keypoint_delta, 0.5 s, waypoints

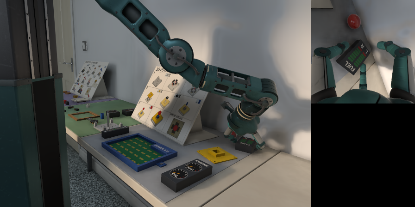R 345 280 731, 45 70 55, 89 -36 -28, 79, tips 0 -48 153, 42 24 152, -42 24 152. Base. Camera 1122, 1 22 98, 100 -3 0

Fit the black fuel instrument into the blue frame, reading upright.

R499503499530489491472512509t500515500i485491500m515491500 B500500500
